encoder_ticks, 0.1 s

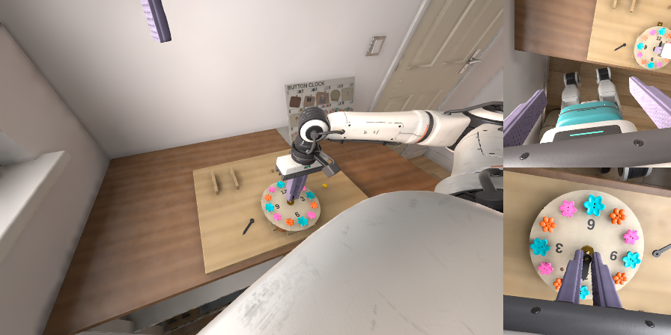R joints 50 85 -58 130 -97 86 -118, 319 -353 95, 0 0 -100, 31 95 0, 14. L joints 150 -3 -103 55 -31 112 -117, 340 -30 531, 0 0 -100, 0 -100 0, 128. Torso joints 330. Base. Camera 136 -49 543, 57 -43 -70, -60 -80 0
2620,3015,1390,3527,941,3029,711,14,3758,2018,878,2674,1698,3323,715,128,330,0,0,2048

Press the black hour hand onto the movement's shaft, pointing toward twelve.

2612,3013,1384,3525,931,3020,711,0,3758,2018,878,2674,1698,3323,715,128,330,0,0,2048
